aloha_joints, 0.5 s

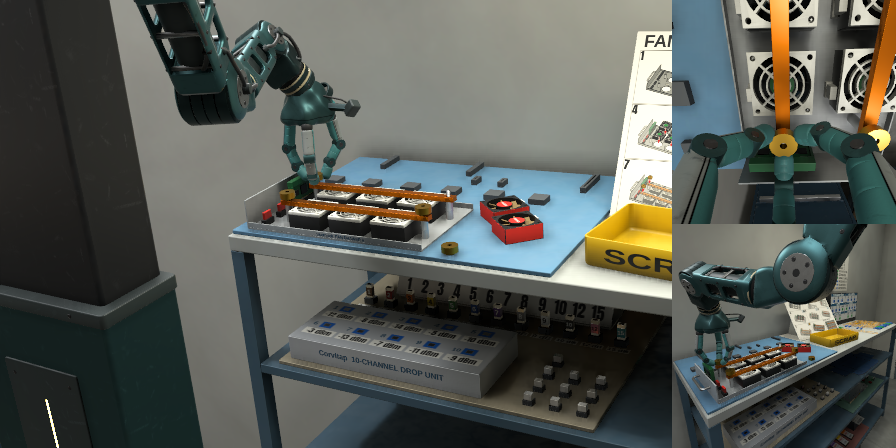R joints -22 25 75 -31 -76 -126, 543 133 950, -1 1 -100, -86 51 1, 21, tips 0 -19 153, 17 10 152, -15 9 152. Torso joints 833. Base. Camera -742 -813 1444, 76 54 -35, 54 -83 -11
[-0.392, 0.428, 1.316, -0.550, -1.324, -2.194, 0.14, 0.000, -0.019, 0.153, 0.017, 0.010, 0.152, -0.015, 0.009, 0.152, 0.833, 0.000, 0.000, 0.000]

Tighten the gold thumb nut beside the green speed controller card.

[-0.401, 0.757, 0.710, -0.588, -1.840, -1.047, 0.03, 0.000, -0.004, 0.146, 0.002, 0.001, 0.144, -0.001, -0.001, 0.144, 0.833, 0.000, 0.000, 0.000]
